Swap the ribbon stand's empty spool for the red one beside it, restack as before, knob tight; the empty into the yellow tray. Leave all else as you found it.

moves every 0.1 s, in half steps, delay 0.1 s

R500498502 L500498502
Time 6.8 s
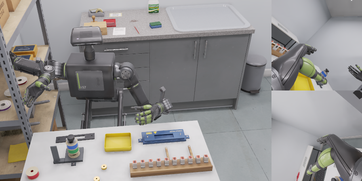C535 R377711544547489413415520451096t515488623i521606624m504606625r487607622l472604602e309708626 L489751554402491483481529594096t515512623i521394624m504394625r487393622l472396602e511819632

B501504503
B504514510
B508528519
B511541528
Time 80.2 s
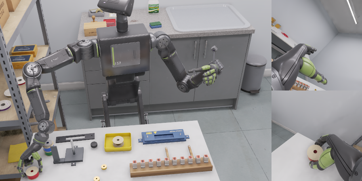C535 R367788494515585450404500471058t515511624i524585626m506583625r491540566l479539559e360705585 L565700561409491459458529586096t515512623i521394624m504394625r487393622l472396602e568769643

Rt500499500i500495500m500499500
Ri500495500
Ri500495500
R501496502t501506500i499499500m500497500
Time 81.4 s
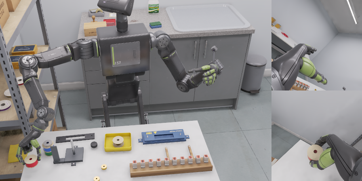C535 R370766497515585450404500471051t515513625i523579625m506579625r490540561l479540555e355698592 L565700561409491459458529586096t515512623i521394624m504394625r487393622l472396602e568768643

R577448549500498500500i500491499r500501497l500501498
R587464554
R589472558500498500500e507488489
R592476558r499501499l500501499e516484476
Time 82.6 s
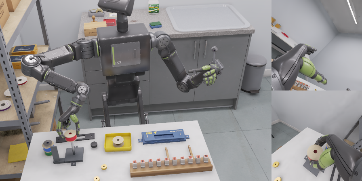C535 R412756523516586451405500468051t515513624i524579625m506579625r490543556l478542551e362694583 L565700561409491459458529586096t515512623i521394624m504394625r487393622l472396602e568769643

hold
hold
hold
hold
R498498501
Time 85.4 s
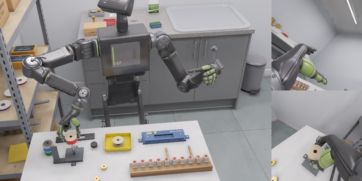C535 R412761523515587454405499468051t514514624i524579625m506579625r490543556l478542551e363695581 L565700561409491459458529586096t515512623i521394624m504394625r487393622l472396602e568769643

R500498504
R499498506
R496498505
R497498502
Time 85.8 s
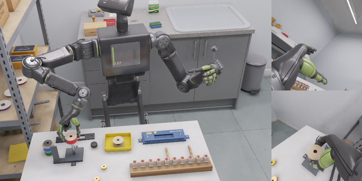C535 R412761524515587454405499468051t514514624i524579625m506579625r490543556l478542551e363695581 L565700561409491459458529586096t515512623i521394624m504394625r487393622l472396602e568769643

R496498500
R497498499
R499498498
R501498497
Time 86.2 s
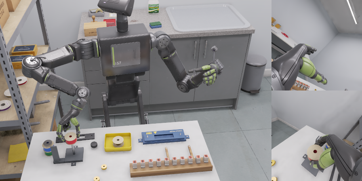C535 R411761524515587454405499468051t515513624i524579625m506579625r490543556l478542551e363695582 L565700561409491459458529586096t515512623i521394624m504394625r487393622l472396602e568769643

R502498496
R503498498
R503498501
R501500502
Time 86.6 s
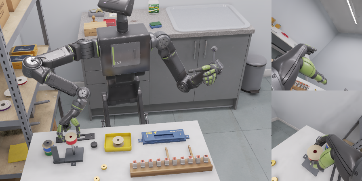C535 R412761523515587454405499468051t514513624i524579625m506579625r490543556l478542551e363695581 L565700561409491459458529586096t515512623i521394624m504394625r487393622l472396602e568769643

R500500504
R499502503
R499502503
hold
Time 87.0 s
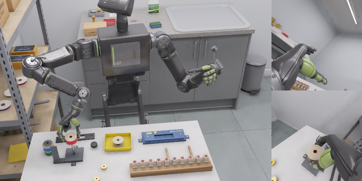C535 R412762523515587454405499468051t514513624i524579625m506579625r490543556l478542551e363695581 L565700561409491459458529586096t515512623i521394624m504394625r487393622l472396602e568769643

hold
R499520503t503519497i498492499
R499542503
R501558502
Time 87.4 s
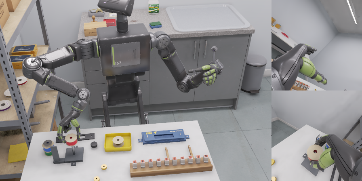C535 R411765524515587454405499468051t515513624i524579625m506579625r490543556l478542551e363696581 L565700561409491459458529586096t515512623i521394624m504394625r487393622l472396602e568769643

R500562500
R500564500e521520480
R501562502e517520482
R499548503
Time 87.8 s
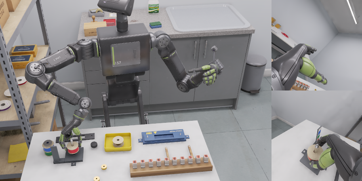C535 R412778524515587454405499468051t515513624i523579625m506579625r490543556l478542551e366701577 L565700561409491459458529586096t515512623i521394624m504394625r487393622l472396602e568768643

R499534503
R500514500
Rt501518497
hold
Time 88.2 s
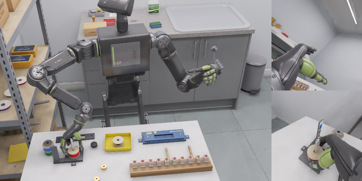C535 R412785524515587454405499468051t516513624i523579625m506579625r490543556l478542551e369704576 L565700561409491459458529586096t515512623i521394624m504394625r487393622l472396602e568768643

hold
Rt500514499i500493500m500494499
Rt500505500i500498500m500498500
Rt500499500i500501500m500501500
Rt501497500i500503500m500503500
R498498501500498500500t501495500i500505500m500505500
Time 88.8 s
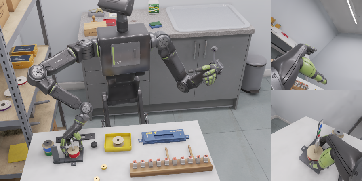C535 R412785524515587454405499468053t515512624i524580626m506580626r490543556l478542551e369704576 L565700561409491459458529586096t515512623i521394624m504394625r487393622l472396602e568768643

R498494504t500489500i500511500m500512500r500498504l501498502
R496480517t500491500m500509500r500499503l501497503
R490462530t499495500i500505500r500498506l500498505
R480446540r500500504
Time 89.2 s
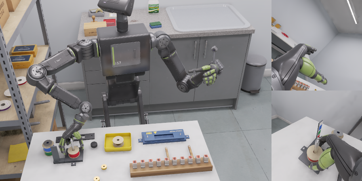C535 R411783524515587454406499467073t515503624i524590626m506591626r490542559l479540553e367704577 L565700561409491459458529586096t515512623i521394624m504394625r487393622l472396602e568768643

R468434548500502500500t500501500r500500504l500500502
R456434546t500501500r500500502l501500502
R441442538r500500502
R426464522r500500502l500500502
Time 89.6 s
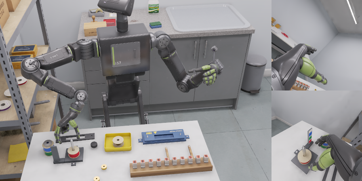C535 R405770533515587454405499468075t515502624i524591626m506591626r490541563l478539557e357699588 L565700561409491459458529586096t515512623i521394624m504394625r487393622l472396602e568768643

R416482505l500500502
R411498493r500499501
R414508490502500499500r500499501
R436518492
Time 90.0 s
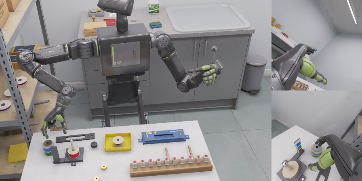C535 R387766535515587454405499468075t515502624i524591626m506591626r490541565l479539559e347701609 L565700561409491459458529586096t515512623i521394624m504394625r487393622l472396602e568768643

R460522496
R483514499
hold
hold
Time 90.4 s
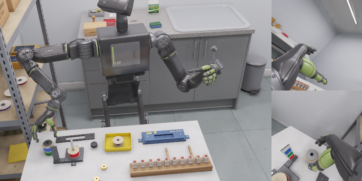C535 R377770534516588455405500468075t515502624i524591626m506591626r490540566l479539560e345702616 L565700561409491459458529586096t515512623i521394624m504394625r487393622l472396602e568768643

hold
R501498502
R501502502
R502518499
R504536495
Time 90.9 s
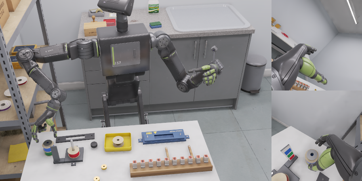C535 R377770534516588454405500468075t515502624i524591626m506591626r490540566l479539560e345702615 L565700561409491459458529586096t515512623i521394624m504394625r487393622l472396602e568768643

R506558494
R506570491
R505562492
R504542495
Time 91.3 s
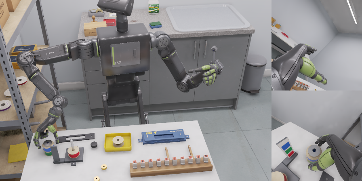C535 R378782532516588454405500468075t515502624i524591626m506591626r490540566l479539560e347702607 L565700561409491459458529586096t515512623i521394624m504394625r487393622l472396602e568768643

R503520501
hold
hold
hold
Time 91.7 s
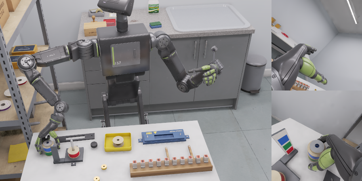C535 R379788531516588454405500468075t515502624i524591626m506591626r490540566l479539560e349704603 L565700561409491459458529586096t515512623i521394624m504394625r487393622l472396602e568768643

hold
hold
R498498501t500505500i500497500m500495500
hold
R498498501t500505500i500497500m500495500
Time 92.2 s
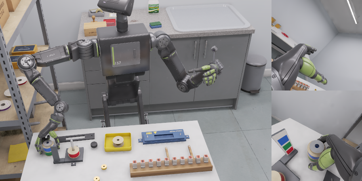C535 R379788531516588454405500468073t515503624i524590626m506590626r490540566l479539560e349704603 L565700561409491459458529586096t515512623i521394624m504394625r487393622l472396602e568768643

Rt500505500i500497500m500495500
Rt500505500i500497500m500495500
Rt500505500i500497500m500495500
Rt500504500i500496500m500495500
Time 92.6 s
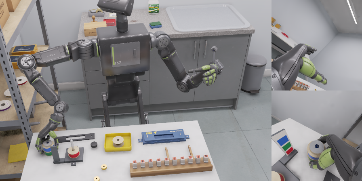C535 R378788531516588454405500468059t515510624i524586626m506582626r490540566l479539560e349704603 L565700561409491459458529586096t515512623i521394624m504394625r487393622l472396602e568768643

Rt500499500i500496500m500495500
Ri500496500m500499500
Ri500496500
Ri500495500
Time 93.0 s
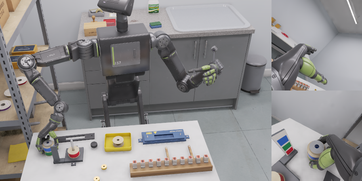C535 R378788531516588454405500468056t515510624i524581626m506580626r490540566l479539560e349704603 L565700561409491459458529586096t515512623i521394624m504394625r487393622l472396602e568768643

Ri500495500
R501496502t500503500i500499499m500498499
R501492502t500511499i500497499m500495498r500500498l500501499
R501474502t501517498i499493499m500492498r500500497l501500497
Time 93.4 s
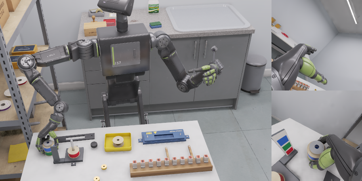C535 R378788531516588455405500468054t515510624i524579625m506579625r490540566l479539560e349703603 L565700561409491459458529586096t515512623i521394624m504394625r487393622l472396602e568768643

R502454503t501518498i499491499m500492498r500500497l501500497
R510430501t502518498i499490499m500490498r500500497l501501497
R520412497r500500497l501500497
R536406494r500500497l500500498
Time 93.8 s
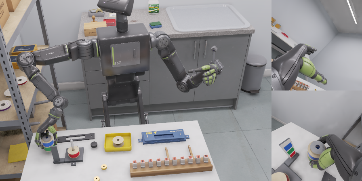C535 R380777531516588454405500468051t515512624i524578625m506578625r490540562l479540556e347702607 L565700561409491459458529586096t515512623i521394624m504394625r487393622l472396602e568768643

R552410489t501519498r500500497l500500498
R570420485
R581432483r500501497l500501498
R587444482
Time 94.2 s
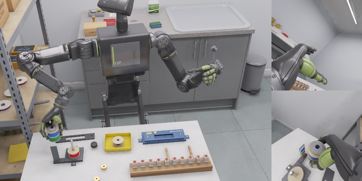C535 R392760528516588455405500468051t515512624i524577625m506578625r490540559l479540553e349700604 L565700561409491459458529586096t515512623i521394624m504394625r487393622l472396602e568768643

R586456483
R572474487r499501499l500501499
R555492490
R533514496
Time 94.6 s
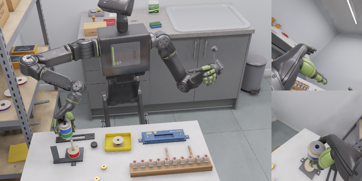C535 R408752524515588455405500468051t515512624i524577625m506578625r490541557l478541552e357696588 L565700561409491459458529586096t515512623i521394624m504394625r487393622l472396602e568768643

R514524501r500502499
R503518501
hold
hold
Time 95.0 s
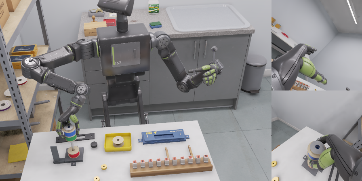C535 R411756524515588455405500468051t515512624i524577625m506578625r490543556l478541551e361697584 L565700561409491459458529586096t515512623i521394624m504394625r487393622l472396602e568768643

hold
hold
R500500500
R500504500503500501500
R500510500
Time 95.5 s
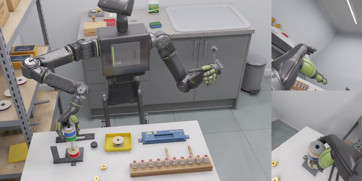C535 R411757523516588455405500468051t515512624i524577625m506578625r490543556l478541551e361697584 L565700561409491459458529586096t515512623i521394624m504394625r487393622l472396602e568768643

R498514501
R499518503
R500516504e507500493
R499508503
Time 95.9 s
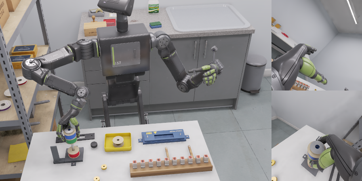C535 R411761523515588456405500468051t515512624i524577625m506578625r490543556l478541551e362698583 L565700561409491459458529586096t515512623i521394624m504394625r487393622l472396602e568768643

hold
hold
hold
hold
hold
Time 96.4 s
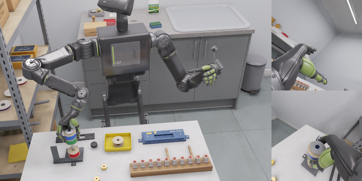C535 R411762523515588456405500468051t515512624i524577625m506578625r490543556l478541551e362698582 L565700561409491459458529586096t515512623i521394624m504394625r487393622l472396602e567768643

hold
R500496504
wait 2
R501496502
hold
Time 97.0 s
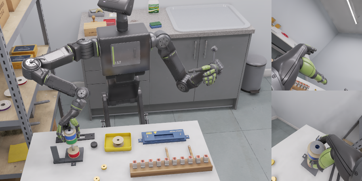C535 R411761523515588456405500468051t515512624i524577625m506578625r490543556l478541551e362698582 L565700561409491459458529586096t515512623i521394624m504394625r487393622l472396602e567768643

R501506502
R501520502
R499532503
R499536503
R499538503
